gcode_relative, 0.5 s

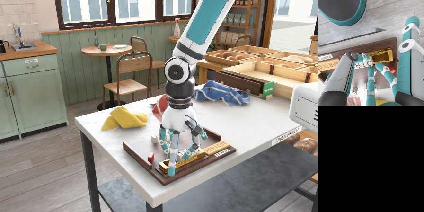R 380 373 60, 0 0 -100, 79 62 0, 27, tips 0 -22 147, 107 -35 135, 12 16 146, -14 18 147, -105 -34 135. Base. Camera -239 643 489, 87 -30 -39, -33 -94 -2

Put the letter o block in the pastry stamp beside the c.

G91 G1 X19.8 Y-2.0 Z15.8 A0.0 B0.0 C16.1 S30.4
M100 (index) 1.7 -0.4 -0.3
M100 (middle) 1.4 2.3 0.0
M100 (ring) 0.1 1.1 -1.0
M100 (little) -3.7 -1.5 -3.2
